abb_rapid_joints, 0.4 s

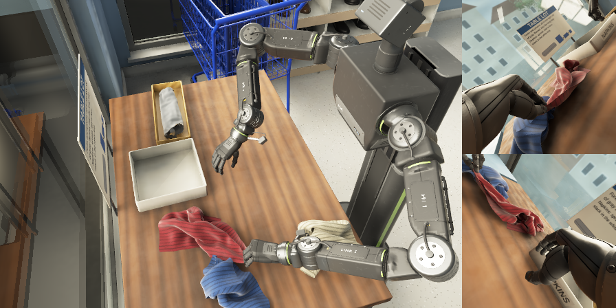R joints 91 39 -117 115 29 -47 82, 515 -66 897, 13 6 -99, 90 42 14, 42, tips 12 12 104, 18 67 105, 4 67 105, -10 67 102, -23 68 92. L joints 44 71 -77 107 -38 -13 109, 530 258 869, 47 -23 -85, -77 37 -52, 0, tips 13 -34 104, 17 -41 105, 2 -39 106, -11 -38 103, -24 -40 92. Torso joints 732. Base. Camera 680 776 1906, -14 -66 -74, -97 25 -3
T_ROB_R: MoveAbsJ [91.0,38.7,-116.8,114.5,29.0,-47.2,82.1], vmax, fine, tool0;
T_ROB_R: g_MoveTo 42.3;
T_ROB_R: Set_thumb [12.5,12.0,104.4];
T_ROB_R: Set_index [17.7,66.8,105.3];
T_ROB_R: Set_middle [3.8,67.2,105.2];
T_ROB_R: Set_ring [-10.4,67.0,102.2];
T_ROB_R: Set_little [-23.0,68.4,91.5];
T_ROB_L: MoveAbsJ [43.7,71.2,-77.5,107.3,-38.0,-13.3,109.0], vmax, fine, tool0;
T_ROB_L: g_MoveTo 0.0;
T_ROB_L: Set_thumb [13.2,-34.2,104.3];
T_ROB_L: Set_index [17.3,-40.9,105.1];
T_ROB_L: Set_middle [2.0,-38.6,105.8];
T_ROB_L: Set_ring [-10.5,-38.1,102.5];
T_ROB_L: Set_little [-23.5,-39.9,91.9];
Set_torso [731.6];
Set_base [0.0,0.0,0.0];

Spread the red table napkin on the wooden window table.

T_ROB_R: g_MoveTo 42.2;
T_ROB_R: Set_thumb [12.4,12.1,104.4];
T_ROB_R: Set_index [17.7,66.6,105.3];
T_ROB_R: Set_ring [-10.4,66.8,102.2];
T_ROB_R: Set_little [-22.9,68.3,91.5];
T_ROB_L: MoveAbsJ [36.8,76.1,-66.3,107.8,-43.2,-1.5,113.1], vmax, fine, tool0;
T_ROB_L: Set_thumb [15.0,-52.3,96.4];
T_ROB_L: Set_index [16.5,-31.1,100.5];
T_ROB_L: Set_middle [3.6,-32.4,102.4];
T_ROB_L: Set_ring [-10.5,-38.4,102.1];
T_ROB_L: Set_little [-23.3,-40.3,91.9];
Set_base [0.0,0.1,0.0];
